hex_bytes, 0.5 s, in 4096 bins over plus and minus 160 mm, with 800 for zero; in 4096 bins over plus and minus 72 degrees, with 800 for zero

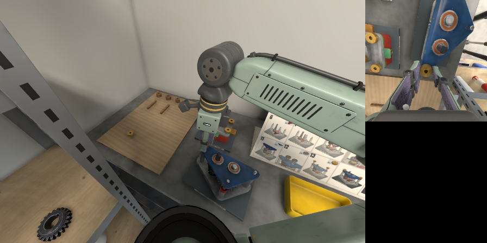R 71 346 263, -1 100 0, -35 0 -94, 26. Base. Head 3 44. Camera 492, 0 69 72, 100 0 0

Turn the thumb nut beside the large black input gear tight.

80F7FB80A80180F358A82800800800800800
